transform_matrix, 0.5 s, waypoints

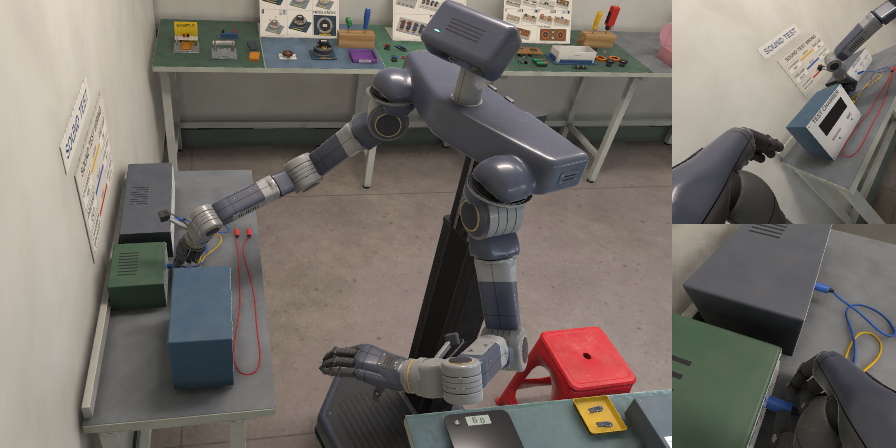R 620 -353 25, 49 16 -86, -29 -90 -33, 1, tips 17 35 105, 18 57 108, 7 45 63, -10 43 56, -22 42 51. L 421 311 256, 27 -34 -90, -56 71 -44, 96, tips 15 12 123, 21 -106 124, 4 -106 125, -13 -107 122, -28 -104 102. Base. Camera 839 897 1198, -39 -68 -62, -89 44 9
right matrix: 0.824 -0.292 0.485 0.620 -0.412 -0.897 0.160 -0.353 0.388 -0.332 -0.860 0.025; gripper: 0.001; thumb: 0.017 0.035 0.105; index: 0.018 0.057 0.108; middle: 0.007 0.045 0.063; ring: -0.010 0.043 0.056; little: -0.022 0.042 0.051
left matrix: -0.784 -0.558 0.271 0.421 -0.620 0.706 -0.342 0.311 0.000 -0.436 -0.900 0.256; gripper: 0.096; thumb: 0.015 0.012 0.123; index: 0.021 -0.106 0.124; middle: 0.004 -0.106 0.125; ring: -0.013 -0.107 0.122; little: -0.028 -0.104 0.102
base: 0.000 0.000 0.000

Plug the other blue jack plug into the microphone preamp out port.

right matrix: 0.823 -0.284 0.492 0.617 -0.408 -0.898 0.164 -0.352 0.396 -0.335 -0.855 0.025; gripper: 0.000; thumb: 0.022 0.053 0.095; index: 0.023 0.039 0.095; ring: -0.010 0.044 0.056
left matrix: -0.781 -0.564 0.268 0.421 -0.625 0.701 -0.343 0.311 0.006 -0.435 -0.900 0.255
base: 0.000 0.000 0.001
